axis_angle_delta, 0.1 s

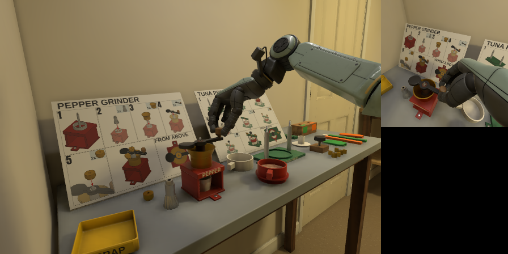R 480 80 1024, -4 47 -88, 100 9 0, 13, tips 19 38 149, 30 71 150, 8 70 150, -13 48 76. Camera 40 459 1152, 83 -53 -20, -55 -84 -5

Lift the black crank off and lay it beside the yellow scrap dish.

position: 0.0 0.0 0.7; gripper: 0.0; thumb: 0.2 1.9 -0.6; index: -0.1 -0.9 -0.3; middle: -0.1 -1.1 -0.5; ring: 0.0 0.0 -0.3
